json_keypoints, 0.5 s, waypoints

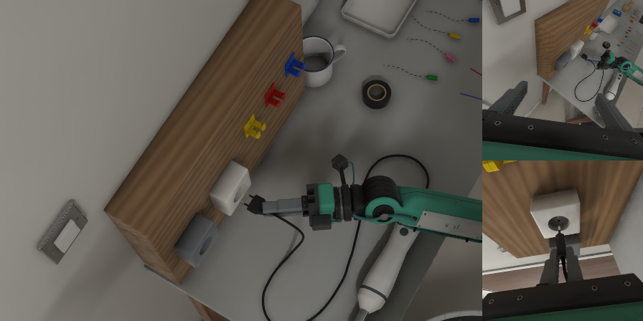R 578 -116 150, 90 45 0, 0 0 -100, 12. L 605 239 415, 24 -72 -65, -93 -37 6, 110. Camera 308 306 1560, 23 -32 -92, -91 -39 -9
{"right": {"points": [470.7, -169.9, 150.7, 578.1, -116.4, 166.4, 578.0, -116.5, 134.1]}, "left": {"points": [576.2, 324.5, 493.2, 545.0, 214.5, 418.7, 665.5, 262.6, 410.5]}}

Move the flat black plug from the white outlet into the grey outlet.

{"right": {"points": [485.1, -81.6, 150.5, 592.6, -28.1, 160.0, 592.5, -28.1, 140.0]}, "left": {"points": [576.2, 325.0, 493.0, 545.0, 215.1, 418.4, 665.5, 263.2, 410.4]}}
